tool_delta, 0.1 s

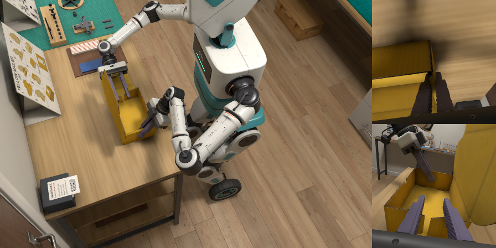R -225 1352 979, 38 26 -89, -91 -5 -40, 40. L -136 1377 807, -57 79 -24, 40 0 -92, 8. Base. Camera 1424, 4 85 53, 100 -5 0

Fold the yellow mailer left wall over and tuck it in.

R519486495500500500461 L505504503499503500497 B500500500
